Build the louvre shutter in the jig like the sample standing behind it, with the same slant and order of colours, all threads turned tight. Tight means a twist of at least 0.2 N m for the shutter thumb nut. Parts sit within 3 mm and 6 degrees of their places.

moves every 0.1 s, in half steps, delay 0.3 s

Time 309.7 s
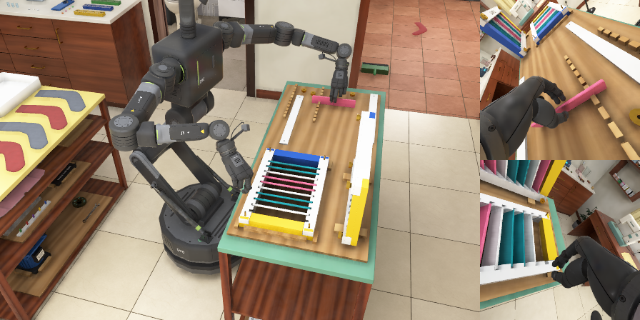C539 R501757535501600500563499423008t515529625i523549625m507555625r490543556l479541551e405703545 L610779717500600501527499596022t515472625i523434626m506434626r490460566l478460559e549714760

hold
Lt500494500i500507500m500506500
Lt500494500i500507500m500506500
Lt500495500i500507500m500506500
Lt500494499i500507499m500506499
Lt500499499i500502499m500506499
Lt501492497i499505498m500503498r500500499
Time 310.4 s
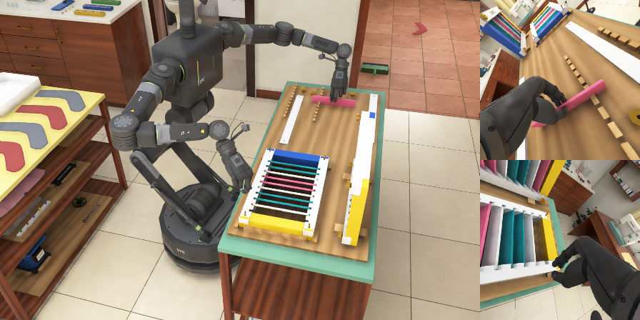C539 R501757535501600500563499423008t515529625i524549625m507555625r490543556l479541551e405703545 L610779717500600501527499596006t515464625i524443626m506442626r490460566l478460559e549714760

Lt501485495i498507497m499504497r500500497l501500498
Lt502480493i498509496m499505496
L498488499t502482494i498509497m499506497r500500497l501500497
L498470499m500507497r500500497
L497454501r500500497l500500498
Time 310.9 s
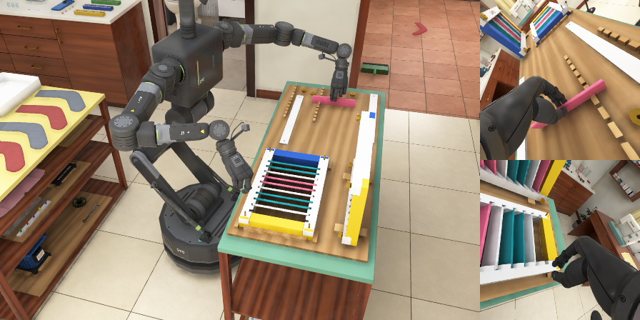C539 R501757535501600500563499423008t515529625i524549625m507555625r490543556l479541551e405703545 L610779717500600501527499596002t515463624i524445626m506445625r490460564l479460558e549714760

L499446502i497510496r500500497l500500498e498474512
L499440502e500472511
L498438499r500499497l500499498e499476508
L489442483503500499500e495474513
L477446459507500498500t502484494r500499498l500499498
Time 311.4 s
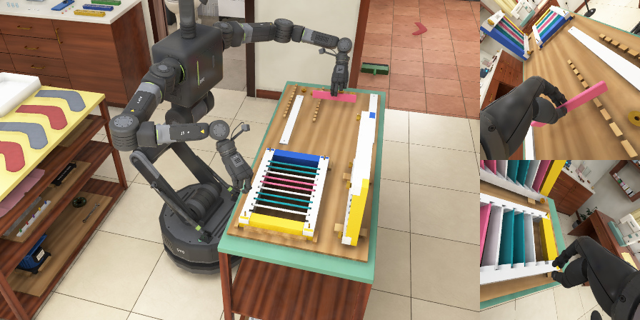C539 R501757535501600500563499423008t515529625i524549625m507555625r490543556l479541551e405703545 L610771717501600501527499596002t515462624i524446626m507445625r490460560l479460555e548711762

L463456433514500497500
L453468414519500494500r499499498l500499498
L448480401520502493500
L445482396520502493500
L447484398520502493500r500498499e522482459
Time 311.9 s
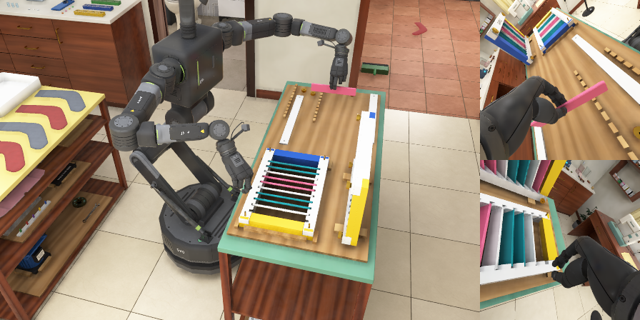C539 R501757535501600500563499423008t515529625i524550625m507555625r490543556l479541551e405704545 L605758708502600508527492596002t515462624i523446626m507445625r490459557l478459552e548704764

L445486398523502491500
L447490398523500491500
L445494398520500493500
L445498398520500493500
L445502398523502491500e525482400
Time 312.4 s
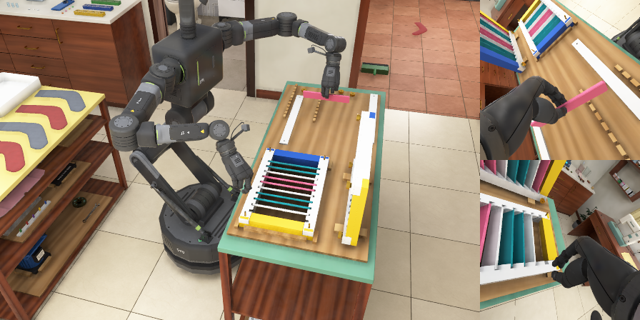C539 R501757535501600500563499423008t515529625i524550626m507555625r490543556l479541551e405704545 L592755684509596526528472592002t515462624i523446626m507445625r490457556l478458551e552701756

L445504398523502491500e520480390
L447506398521502491500e514484385
L446510400520500493500e505490380
L446514400521500491500
L446514400521502491500
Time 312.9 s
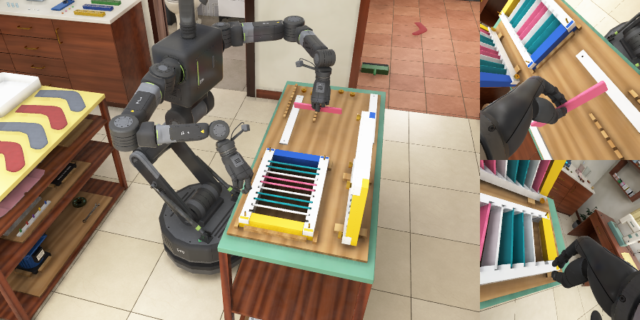C539 R501757534501600500563499423009t515529625i524550626m507555625r490543556l479541551e405704545 L579755658516589544526454585002t515462624i523446626m507445625r490457556l478458551e559697734

L446518400521502491500
L448518405520502493500
L450518411518502492500e453506371
L459516427515502493500e451504394
L469510446511500493500e457510417
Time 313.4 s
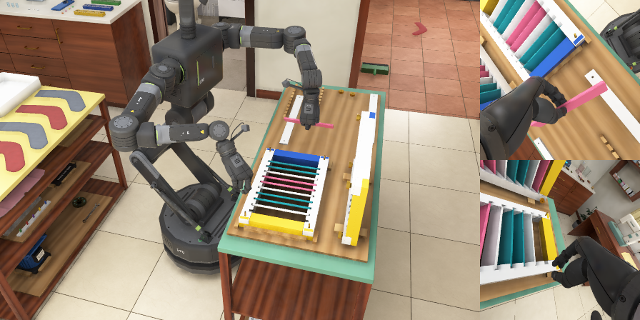C539 R500757534501600500563499423009t515529625i524550626m507555625r490543556l479541551e405704545 L567758633523578559522437575002t515462624i523446626m507445625r490457556l478458551e557696702

L483504470506500496500e473518453
L492500488e487508478
Le497502492
hold
hold
